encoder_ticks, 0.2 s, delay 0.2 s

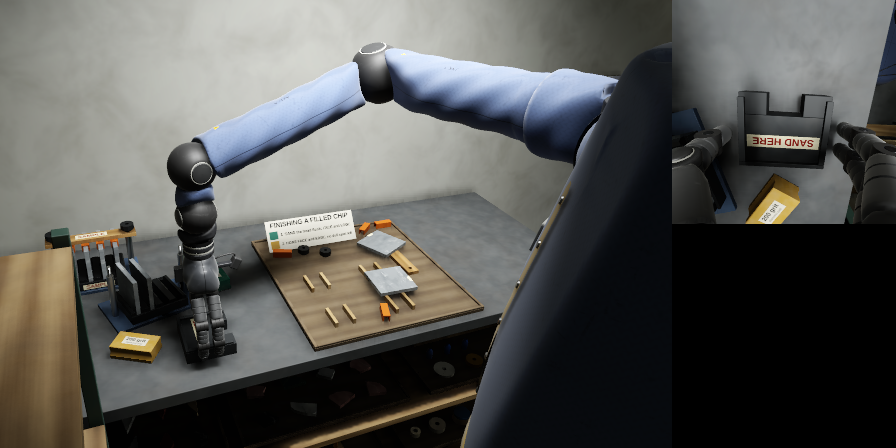R joints 88 28 -108 93 -71 -3 13, 780 -110 893, 0 0 -100, -79 61 0, 136, tips 0 -80 176, 15 78 178, -15 78 178. Torso joints 817. Camera 97 611 1654, 41 -78 -46, -87 -49 5
3052,2363,816,3111,1243,2016,2197,136,0,-80,176,15,78,178,-15,78,178,817

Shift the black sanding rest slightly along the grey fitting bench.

3036,2361,812,3101,1255,2004,2189,136,0,-80,176,15,79,178,-15,79,178,817
